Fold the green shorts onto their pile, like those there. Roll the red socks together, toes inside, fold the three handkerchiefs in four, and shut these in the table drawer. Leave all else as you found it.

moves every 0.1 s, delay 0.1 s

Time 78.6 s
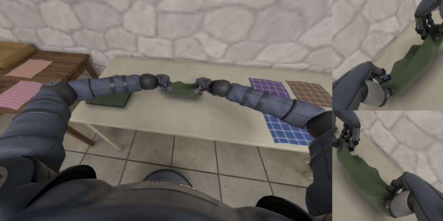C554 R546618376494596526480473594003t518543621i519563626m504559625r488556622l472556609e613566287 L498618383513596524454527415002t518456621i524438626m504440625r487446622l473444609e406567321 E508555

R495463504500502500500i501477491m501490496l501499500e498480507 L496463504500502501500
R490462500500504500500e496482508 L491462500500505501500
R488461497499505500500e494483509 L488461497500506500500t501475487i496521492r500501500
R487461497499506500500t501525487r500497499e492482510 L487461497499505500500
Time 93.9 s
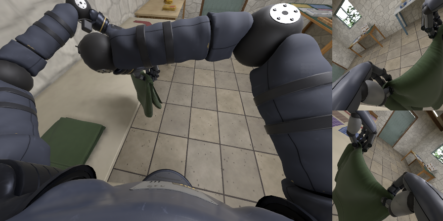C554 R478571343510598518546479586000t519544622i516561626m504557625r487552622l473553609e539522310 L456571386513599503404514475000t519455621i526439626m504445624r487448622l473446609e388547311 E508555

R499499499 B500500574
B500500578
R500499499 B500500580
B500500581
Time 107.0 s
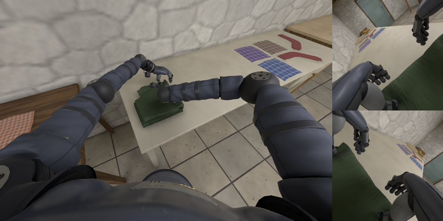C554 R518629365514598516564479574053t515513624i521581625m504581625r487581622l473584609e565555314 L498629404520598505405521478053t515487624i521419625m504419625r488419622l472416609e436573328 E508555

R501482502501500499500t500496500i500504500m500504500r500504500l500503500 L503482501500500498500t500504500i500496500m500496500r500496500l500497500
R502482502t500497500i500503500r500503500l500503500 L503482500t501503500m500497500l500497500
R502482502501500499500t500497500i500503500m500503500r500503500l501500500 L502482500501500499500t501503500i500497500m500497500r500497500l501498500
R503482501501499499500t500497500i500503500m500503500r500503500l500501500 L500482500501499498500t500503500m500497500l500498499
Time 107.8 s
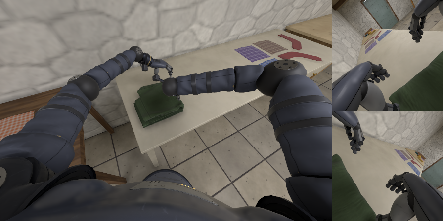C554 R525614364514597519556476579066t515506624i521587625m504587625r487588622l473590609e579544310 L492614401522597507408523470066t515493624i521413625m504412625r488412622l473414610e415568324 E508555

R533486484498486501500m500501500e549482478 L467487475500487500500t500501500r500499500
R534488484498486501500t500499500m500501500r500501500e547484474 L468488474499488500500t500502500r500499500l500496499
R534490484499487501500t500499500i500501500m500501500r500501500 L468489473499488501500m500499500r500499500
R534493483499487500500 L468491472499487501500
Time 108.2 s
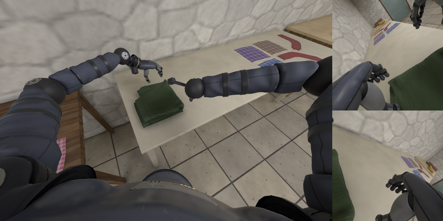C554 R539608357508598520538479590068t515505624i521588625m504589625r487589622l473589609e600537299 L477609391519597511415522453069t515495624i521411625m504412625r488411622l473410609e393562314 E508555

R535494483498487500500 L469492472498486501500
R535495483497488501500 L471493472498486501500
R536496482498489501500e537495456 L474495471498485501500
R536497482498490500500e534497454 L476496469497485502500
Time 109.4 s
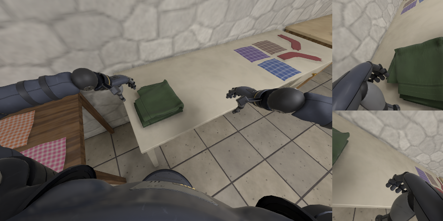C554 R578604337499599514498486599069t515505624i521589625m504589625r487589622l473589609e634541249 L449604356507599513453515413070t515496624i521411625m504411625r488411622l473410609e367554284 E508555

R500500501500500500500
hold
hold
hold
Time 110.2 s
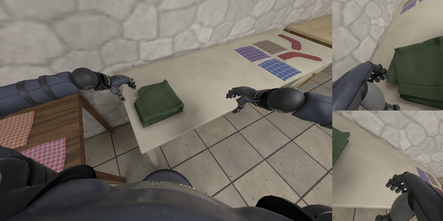C554 R577604337500599514497486599069t515505624i521589625m504589625r487589622l473589609e634541249 L449605356507599513453514413070t515496624i521411625m504411625r488411622l473410609e367554283 E508555

hold
hold
B500500499
B500500494
R500500500 B500500485
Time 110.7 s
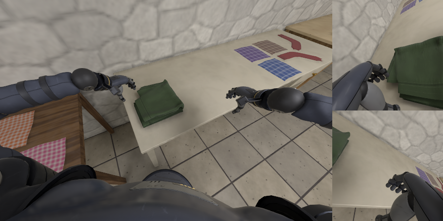C554 R577604337500599514497486599069t515505624i521589625m504589625r487589622l473589609e634541249 L449605356507599513453514413070t515496624i521411625m504411625r488411622l473410609e367554284 E508555

B500500475
R502500500 L502499500 B500500466
B500500458
R501500499 B500500451
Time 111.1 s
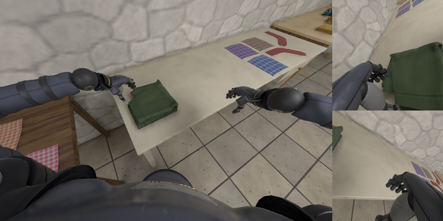C554 R578604337500599514497486599069t515505624i521589625m504589625r487589622l473589609e634541249 L449605356507599513453514413070t515496624i521411625m504411625r488411622l473410609e367554284 E508555

L501500500 B500500444
B500500437
B500500432
R501500500 B500500427
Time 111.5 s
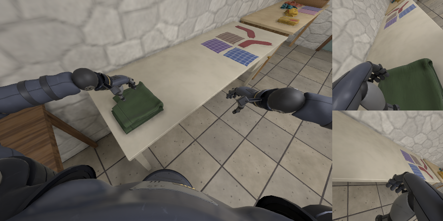C554 R578605337500599514497486599069t515505624i521589625m504589625r487589622l473589609e634541249 L449605356507599513453514413070t515496624i521411625m504411625r488411622l473410609e367554284 E508555

R501500499 B500500423
B500500421
B500500420
L500500500 B500500419
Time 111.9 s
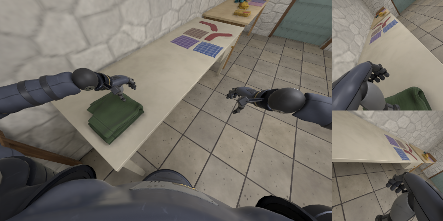C554 R578605337499599514497486599069t515505624i521589625m504589625r487589622l473589609e634542249 L449605356507599512453514413070t515496624i521411625m504411625r488411622l473410609e367554284 E508555

B500500418
B500500420
B500500423
B500500427
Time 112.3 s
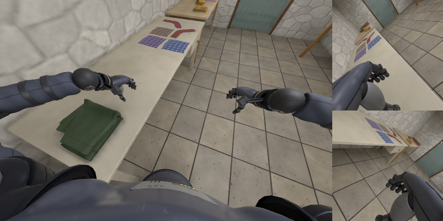C554 R578605336499599514497486599069t515505624i521589625m504589625r487589622l473589609e634542248 L449605356507599512453514413070t515496624i521411625m504411625r488411622l473410609e367554284 E508555

B500500432
B500500438
B500500444
B500500451
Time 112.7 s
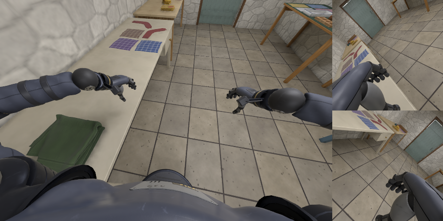C554 R578605337499599514497486599069t515505624i521589625m504589625r487589622l473589609e634542249 L449605356507599512453514413070t515496624i521411625m504411625r488411622l473410609e367554284 E508555

R499500501 B500500459
B500500467
L498500500 B500500476
B500500485
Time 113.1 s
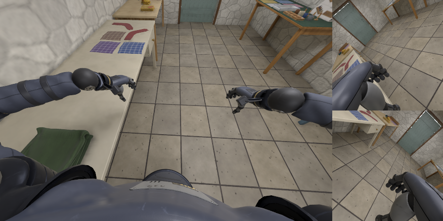C554 R578605337499599514497486599069t515505624i521589625m504589625r487589622l473589609e634542249 L449605356507599513453514413070t515496624i521411625m504411625r488411622l473410609e367554284 E508555

R498499500 L498500499
B502500499
R499500500 B505500501
B508500501
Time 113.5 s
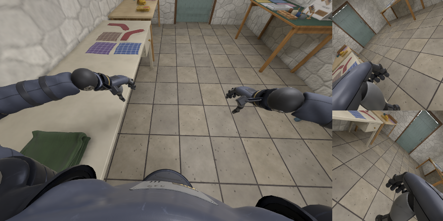C554 R577604337500599514497486599069t515505624i521589625m504589625r487589622l473589609e634541250 L449605356507599513453515413070t515496624i521411625m504411625r488411622l473410609e367554284 E508555

B511500500
L501500501 B515500500
B519500500
L500500501 B522500500
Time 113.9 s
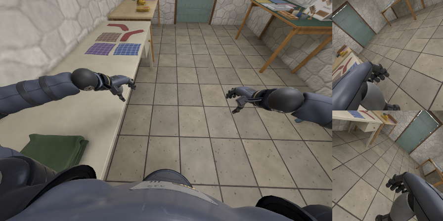C554 R577604337500599514497486599069t515505624i521589625m504589625r487589622l473589609e634542250 L449604356507599513453514413070t515496624i521411625m504411625r488411622l473410609e367554284 E508555

B525500500
B528500500
B532500500
B535500500
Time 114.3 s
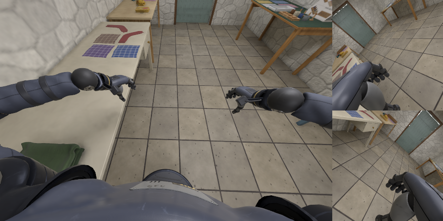C554 R577604337500599514497486599069t515505624i521589625m504589625r487589622l473589609e633541248 L449605356507599513453514413070t515496624i521411625m504411625r488411622l473410609e367554282 E508555

B538500500
B540500500
B543500500
B546500500
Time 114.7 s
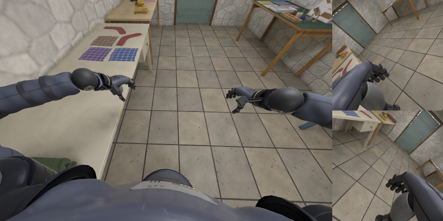C554 R577605337500599514497486599069t515505624i521589625m504589625r487589622l473589609e634541249 L449605356507599513453514413070t515496624i521411625m504411625r488411622l473410609e367554284 E508555

B549500499
B552500499
B555500500
B557500500
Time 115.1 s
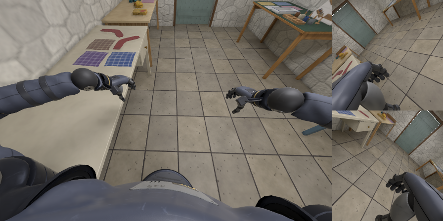C554 R577604337500599514497486599069t515505624i521589625m504589625r487589622l473589609e634541249 L449605356507599513453514413070t515496624i521411625m504411625r488411622l473410609e367554284 E508555

B558500500
B560500500
B563500500
B565500499
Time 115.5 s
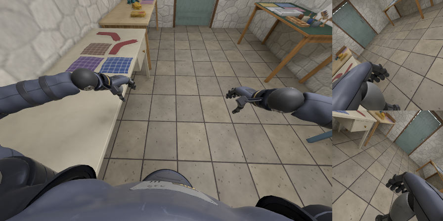C554 R577604337500599514497486599069t515505624i521589625m504589625r487589622l473589609e633541246 L449604356507599513453514413070t515496624i521411625m504411625r488411622l473410609e367554281 E508555

B567500499
B568500500
B570500500
B571500500
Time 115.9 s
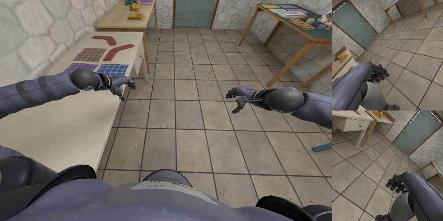C554 R577605337500599514497486599069t515505624i521589625m504589625r487589622l473589609e634541249 L449605356507599513453514413070t515496624i521411625m504411625r488411622l473410609e367554284 E508555

B572500500
B573500500
B574500499
B575500499
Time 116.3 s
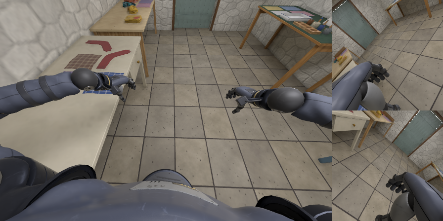C554 R577605337500599514497486599069t515505624i521589625m504589625r487589622l473589609e634541249 L449605356507599513453514413070t515496624i521411625m504411625r488411622l473410609e367554284 E508555

B575500500
B576500500
B576500500
B576500500
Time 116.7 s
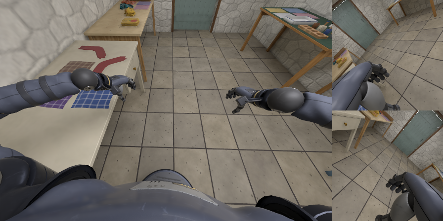C554 R577605337500599514497486599069t515505624i521589625m504589625r487589622l473589609e634541249 L449605356507599513453514413070t515496624i521411625m504411625r488411622l473410609e367554284 E508555

B576500500
B577500499
B576500499
B575500499
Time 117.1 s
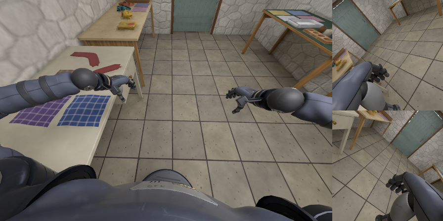C554 R577605337500599514497486599069t515505624i521589625m504589625r487589622l473589609e634541249 L449605356507599513453514413070t515496624i521411625m504411625r488411622l473410609e367554284 E508555

B575500500
B574500500
B573500500
B572500500
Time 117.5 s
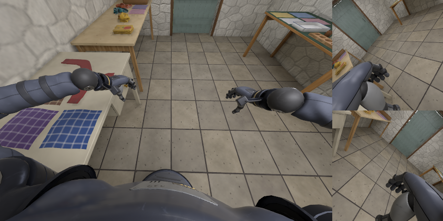C554 R577605337500599514497486599069t515505624i521589625m504589625r487589622l473589609e634541249 L449605356507599513453514413070t515496624i521411625m504411625r488411622l473410609e367554284 E508555

B570500500
B569500500
B568500499
B566500499
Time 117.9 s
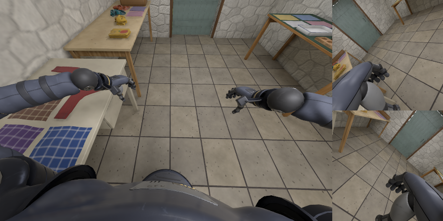C554 R577605337500599514497486599069t515505624i521589625m504589625r487589622l473589609e634541249 L449605356507599513453514413070t515496624i521411625m504411625r488411622l473410609e367554284 E508555

B564500500
B562500500
B560500500
B558500500
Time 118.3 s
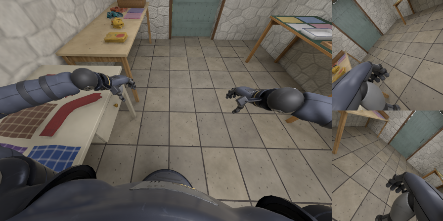C554 R577605337500599514497486599069t515505624i521589625m504589625r487589622l473589609e634541249 L449605356507599513453514413070t515496624i521411625m504411625r488411622l473410609e367554283 E508555

B556500500
B553500499
B551500499
B548500500
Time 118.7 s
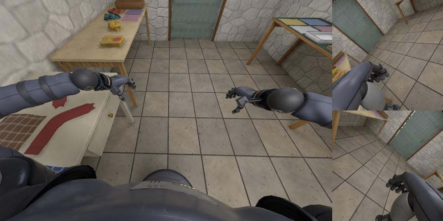C554 R577605337500599514497486599069t515505624i521589625m504589625r487589622l473589609e634541249 L449605356507599512453514413070t515496624i521411625m504411625r488411622l473410609e367554283 E508555

B545500500
B542500500
B540500500
B537500500
